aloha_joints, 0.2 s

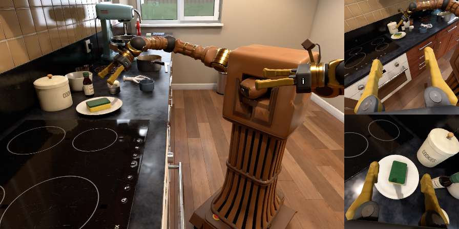R joints 130 73 61 100 68 54 44, 583 -474 1048, 79 -14 -60, -17 -98 0, 100. L joints 153 69 42 125 -3 -31 114, 398 140 1138, 26 -94 -22, -96 -27 4, 100. Torso joints 300. Camera 1052 420 1350, -62 -64 -45, -71 70 -1
[2.673, 1.211, 0.736, 2.175, -0.057, -0.534, 1.995, 1.00, 2.276, 1.282, 1.060, 1.742, 1.191, 0.945, 0.760, 1.00, 0.300]

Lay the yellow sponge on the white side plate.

done
